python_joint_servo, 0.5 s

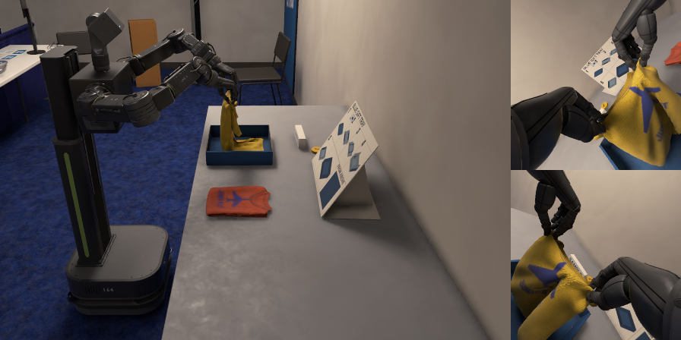R joints 104 47 -84 110 70 -61 44, 564 -101 250, 24 11 -96, 87 42 27, 1, tips 14 34 104, 19 48 106, 4 46 106, -11 38 102, -23 41 92. L joints 117 37 -100 108 70 -56 58, 563 41 250, 24 -11 -96, -88 39 -26, 0, tips 12 -31 104, 19 -43 106, 4 -43 107, -11 -38 102, -23 -40 92. Torso joints 610. Base. Camera 634 -1758 808, 2 89 -46, 100 -2 1
right.servo_j([1.823, 0.822, -1.474, 1.914, 1.221, -1.073, 0.773])
right.gripper.move(0.001)
right.move_thumb(0.014, 0.034, 0.104)
right.move_index(0.019, 0.048, 0.106)
right.move_middle(0.004, 0.046, 0.106)
right.move_ring(-0.011, 0.038, 0.102)
right.move_little(-0.023, 0.041, 0.092)
left.servo_j([2.042, 0.644, -1.742, 1.878, 1.218, -0.975, 1.019])
left.gripper.move(0.000)
left.move_thumb(0.012, -0.031, 0.104)
left.move_index(0.019, -0.043, 0.106)
left.move_middle(0.004, -0.043, 0.107)
left.move_ring(-0.011, -0.038, 0.102)
left.move_little(-0.023, -0.040, 0.092)
torso.move(0.610)
base.move(0.000, 0.000, 0.000)

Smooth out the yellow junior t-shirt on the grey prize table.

right.servo_j([1.797, 0.867, -1.486, 2.033, 1.195, -1.105, 0.846])
right.gripper.move(0.000)
right.move_thumb(0.018, 0.070, 0.082)
right.move_index(0.016, 0.024, 0.094)
right.move_middle(0.004, 0.034, 0.099)
right.move_ring(-0.011, 0.039, 0.102)
left.servo_j([2.031, 0.671, -1.760, 1.992, 1.184, -1.009, 1.106])
left.move_thumb(0.018, -0.068, 0.082)
left.move_index(0.014, -0.018, 0.092)
left.move_middle(0.004, -0.029, 0.099)
